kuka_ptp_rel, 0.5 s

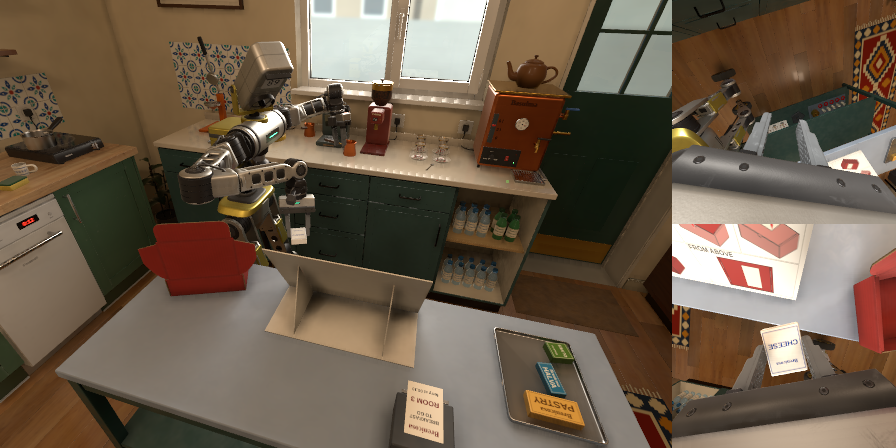R joints 110 78 -111 133 -100 93 121, 332 -333 192, 10 -22 -97, -92 -40 0, 50. L joints 97 61 -67 130 -74 99 -47, 336 192 324, 17 -14 -98, 85 -48 22, 36. Torso joints 459. Base. Camera 663 -1162 800, -20 82 -54, 97 26 3

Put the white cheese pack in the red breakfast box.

R: PTP_REL {A1 -0.11, A2 -0.24, A3 -0.05, A4 -0.33, A5 0.02, A6 -0.12, A7 -0.09}
R: GRIP(47.0)
L: PTP_REL {A1 -0.12, A2 -0.13, A3 -0.13, A4 -0.29, A5 -0.18, A6 -0.02, A7 -0.20}
SET_base({forward -112.7, left 0.0, turn_left -0.02})
